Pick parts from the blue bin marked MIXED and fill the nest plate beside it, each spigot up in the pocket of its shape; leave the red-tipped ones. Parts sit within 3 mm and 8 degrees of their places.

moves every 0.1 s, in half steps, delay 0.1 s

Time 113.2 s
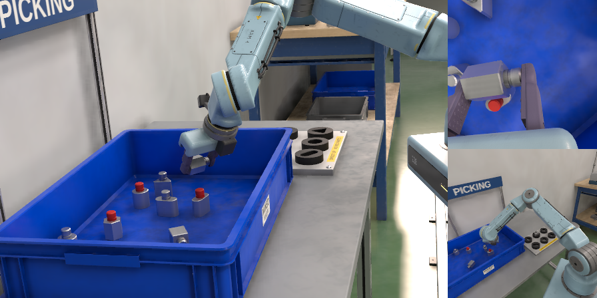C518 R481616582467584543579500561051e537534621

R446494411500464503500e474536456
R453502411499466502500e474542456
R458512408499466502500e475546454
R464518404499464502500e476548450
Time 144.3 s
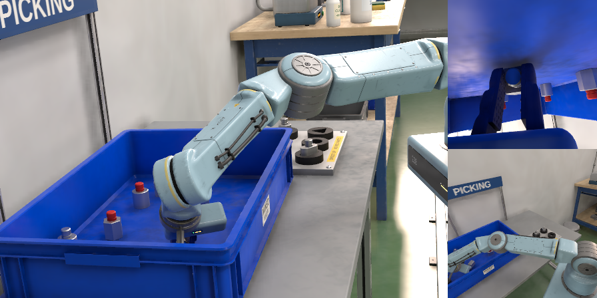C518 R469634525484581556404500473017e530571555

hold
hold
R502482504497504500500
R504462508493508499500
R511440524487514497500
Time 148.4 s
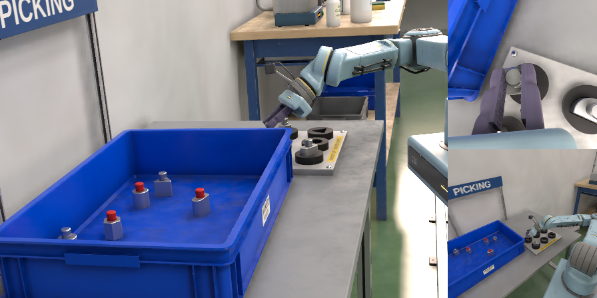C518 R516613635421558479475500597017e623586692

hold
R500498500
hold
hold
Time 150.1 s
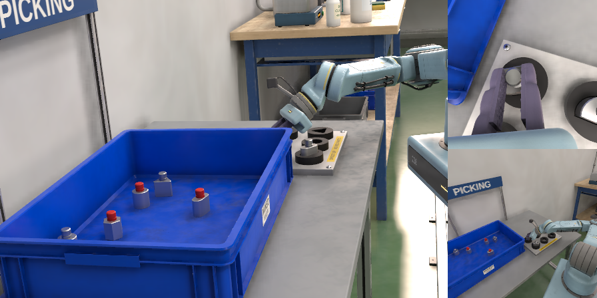C518 R516620635420557481477500597017e624595690

R502512501e504518495
R500510500
R500506500500500500500
hold
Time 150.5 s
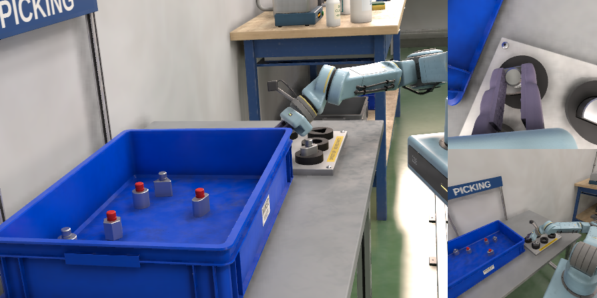C518 R516622635420557481477500597017e625598690

hold
R500500500500500500500
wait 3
R500500500500500500518
hold
hold
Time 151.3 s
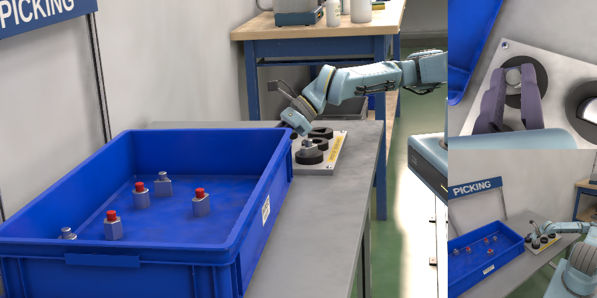C518 R516622635420556481477500597017e625598690

hold
hold
hold
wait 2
R502486504
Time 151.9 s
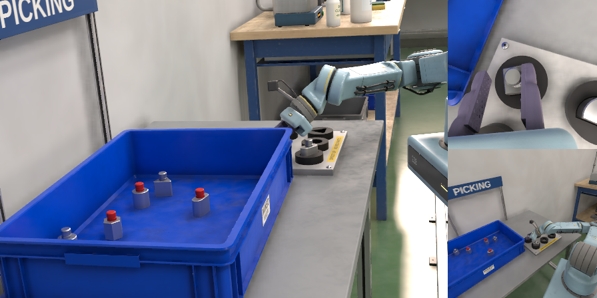C518 R516622635420556481477500597035e625598690

R505466507501500498500
R504440508e498436512
R494424501e488426511
R476422478500502500500e458432508
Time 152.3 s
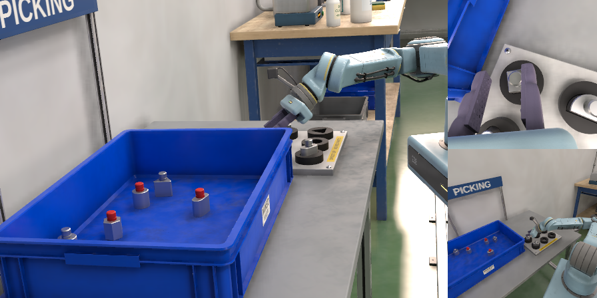C518 R516613637420557481477500597035e625590691

R457430455500504500500e425440501
R442446438500504500500
R436462429500506500500
R431474422499506502500e376476470
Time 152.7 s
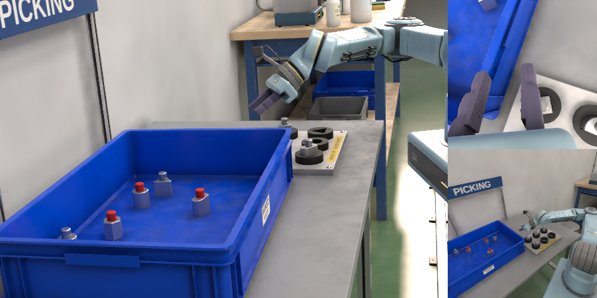C518 R506599627420557483479500598035e610576691

R428480420500508503500e376484460
R430488421500508500500e379484452
R428494420500508500500e384488446
R427500421502508501500e391494441
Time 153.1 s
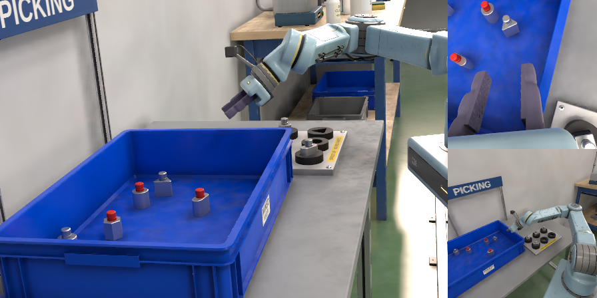C518 R491595610419557488485500599035e583571683

R429512423500508500500e397502433
R426516423499508502500e404510428
R429522425499508502500e412514425
R429528425500508500500e417520421
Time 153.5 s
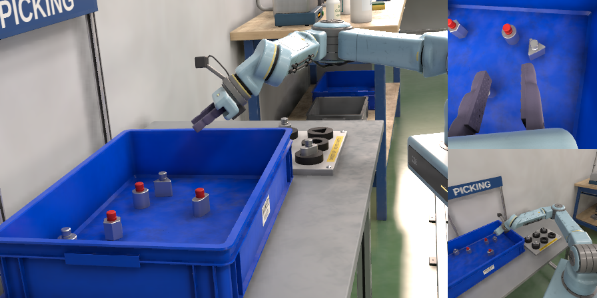C518 R475598593418556493491500600035e560571669

R429532425500508500500e424522419
R428532427502508501500
R431532427502508501500
R430526424500508500500e443526408
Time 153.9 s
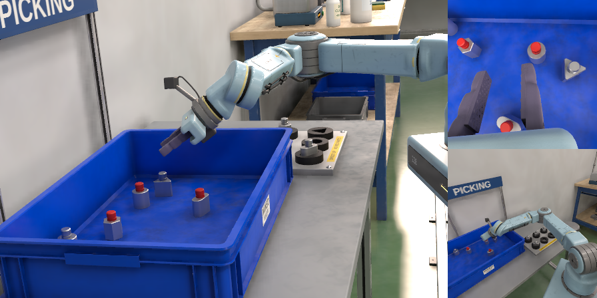C518 R459604577417556498497500600035e543574651

R430526424500508500500
R430524424500506500500
R431518422500506500500
R431516422500506500500e463514389
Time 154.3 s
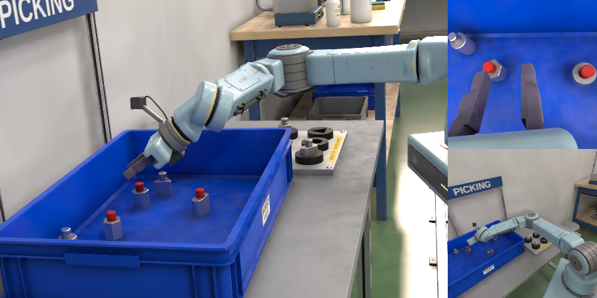C518 R444609560418556503503500600035e531578630

R433516421499506502500
R433518424499504502500
R435518428502504501500
R448522440
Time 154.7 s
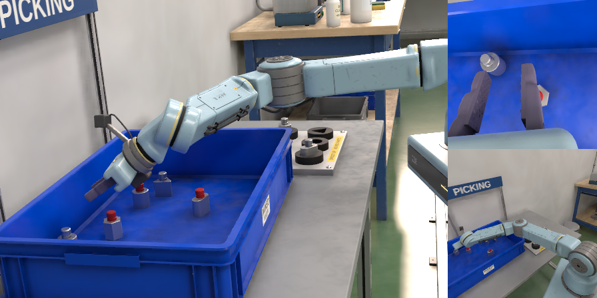C518 R429612543418556506508500600035e524580605

R462522457
R478518480
R489512494
R496506502
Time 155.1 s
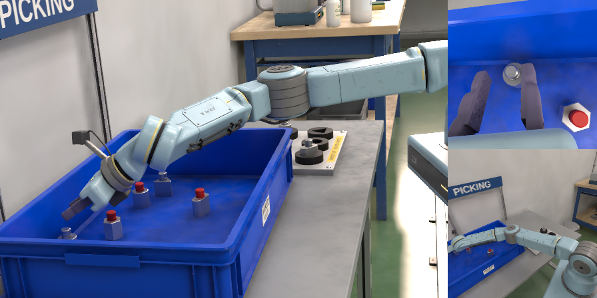C518 R422616535418556507509499600035e524581587

hold
hold
hold
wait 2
R494516495
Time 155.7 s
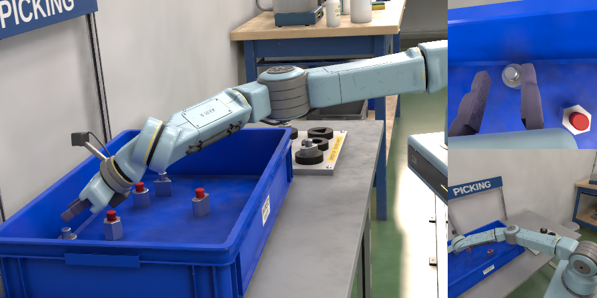C518 R422616535417556507508499600035e524581586

R487532490497500500500
R486538489
R489530494
R492520497
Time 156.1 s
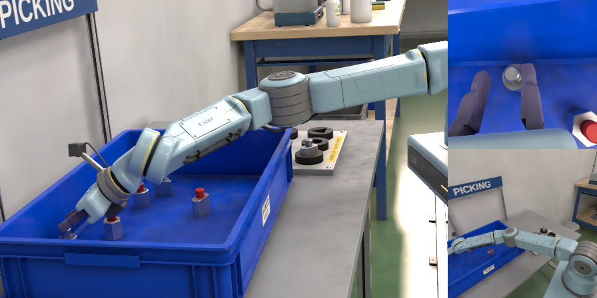C518 R419622533418556507508501600035e524584582

R495514496
hold
hold
hold
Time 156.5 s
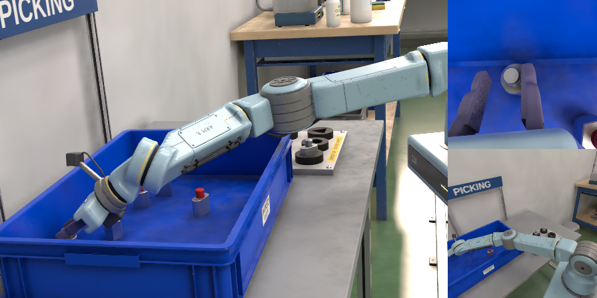C518 R418625533417556507508501600035e525586579

R500500500500500500465
hold
hold
hold
